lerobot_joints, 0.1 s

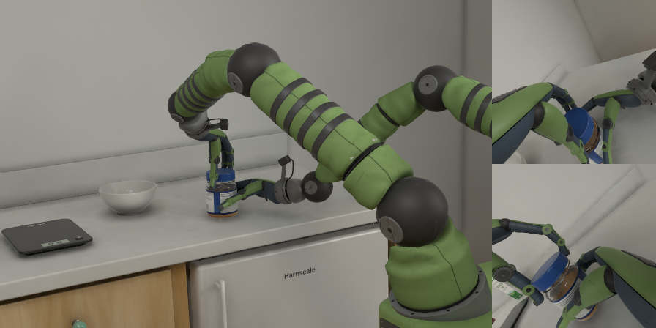R joints -24 70 -1 76 -11 -34 71, 801 251 38, 27 93 -25, 96 -28 0, 81, tips 14 -7 145, 23 88 144, 6 90 145. L joints 9 43 5 69 24 42 -74, 804 249 101, 12 -13 -98, -67 72 -18, 75, tips 12 2 147, 25 -88 144, 7 -88 144. Torso joints 454. Camera -1008 1093 566, 87 -44 -21, -46 -89 -5
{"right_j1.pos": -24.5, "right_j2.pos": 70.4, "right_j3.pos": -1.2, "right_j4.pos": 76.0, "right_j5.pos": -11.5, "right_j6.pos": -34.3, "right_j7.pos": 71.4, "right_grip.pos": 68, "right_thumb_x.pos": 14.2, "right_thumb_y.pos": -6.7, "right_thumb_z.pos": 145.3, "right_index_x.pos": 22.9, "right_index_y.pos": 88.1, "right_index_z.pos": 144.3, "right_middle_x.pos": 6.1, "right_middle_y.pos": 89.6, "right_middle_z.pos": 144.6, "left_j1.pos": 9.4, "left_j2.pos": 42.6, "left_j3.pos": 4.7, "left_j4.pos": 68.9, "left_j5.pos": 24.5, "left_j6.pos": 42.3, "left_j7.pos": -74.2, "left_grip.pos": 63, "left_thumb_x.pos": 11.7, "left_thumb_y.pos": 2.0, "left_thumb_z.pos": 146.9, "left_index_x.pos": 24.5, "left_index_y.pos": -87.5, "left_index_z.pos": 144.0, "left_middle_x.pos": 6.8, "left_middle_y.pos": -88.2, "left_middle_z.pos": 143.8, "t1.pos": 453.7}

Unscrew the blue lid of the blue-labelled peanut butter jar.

{"right_j1.pos": -25.4, "right_j2.pos": 70.4, "right_j3.pos": -2.1, "right_j4.pos": 76.4, "right_j5.pos": -8.8, "right_j6.pos": -35.0, "right_j7.pos": 70.4, "right_grip.pos": 56, "right_thumb_x.pos": 15.7, "right_thumb_y.pos": 23.2, "right_thumb_z.pos": 149.2, "right_index_x.pos": 20.9, "right_index_y.pos": 62.0, "right_index_z.pos": 139.7, "right_middle_x.pos": 5.4, "right_middle_y.pos": 75.3, "right_middle_z.pos": 141.0, "left_j1.pos": -1.0, "left_j2.pos": 36.9, "left_j3.pos": -6.5, "left_j4.pos": 81.7, "left_j5.pos": 24.3, "left_j6.pos": 21.7, "left_j7.pos": -55.1, "left_grip.pos": 51, "left_thumb_x.pos": 20.8, "left_thumb_y.pos": -23.9, "left_thumb_z.pos": 149.6, "left_index_x.pos": 20.8, "left_index_y.pos": -62.9, "left_index_z.pos": 139.9, "left_middle_x.pos": 5.9, "left_middle_y.pos": -73.7, "left_middle_z.pos": 140.8, "t1.pos": 453.5}
